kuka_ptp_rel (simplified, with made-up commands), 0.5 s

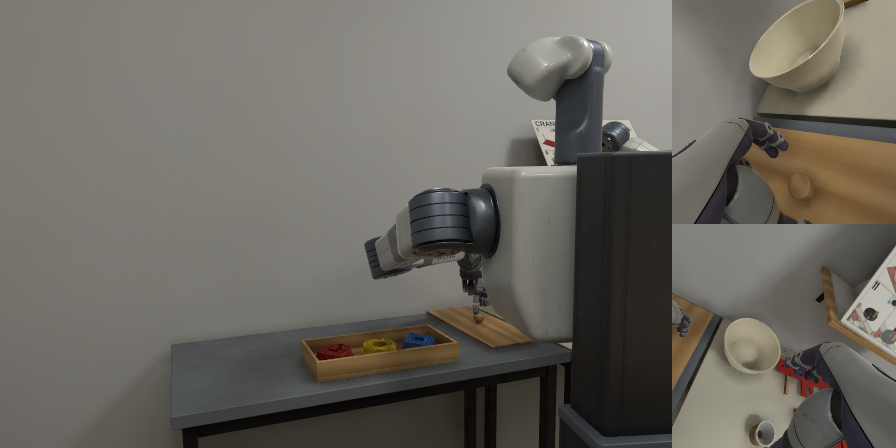R joints 76 54 -44 109 -115 99 -139, 556 -285 1141, 0 0 -100, 100 0 0, 96, tips 15 -12 123, 21 106 124, 4 106 125, -13 107 122, -28 104 102. L joints 70 10 -79 66 52 -56 30, 673 -52 866, 0 0 -100, -86 50 0, 78, tips 15 0 124, 23 -93 125, 6 -93 125, -10 -41 66, -22 -39 59. Torso joints 686. Base. Camera -766 446 1281, 99 -5 -11, -6 -100 -3

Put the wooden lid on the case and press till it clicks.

L: PTP_REL {A1 -0.65, A2 -0.60, A3 -0.08, A4 -1.65, A5 -0.16, A6 1.12, A7 -0.76}
L: GRIP(66.0)
L: SET_thumb({thumb_x 0.1, thumb_y -5.8, thumb_z 0.0})
L: SET_index({index_x 0.1, index_y 8.3, index_z 0.1})
L: SET_middle({middle_x 0.0, middle_y 6.9, middle_z 0.0})
